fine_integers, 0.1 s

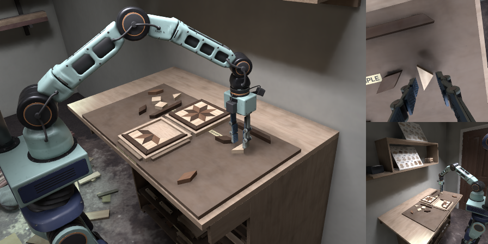R 589 -256 70, -1 -1 -100, 1 -100 1, 41. Base. Camera -132 -950 736, 49 71 -50, 78 -61 -10
58928,-25592,7008,31349,193,-136,4096,0,0,0

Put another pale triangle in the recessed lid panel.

58928,-25592,6608,31337,191,-120,4097,6,15,-2
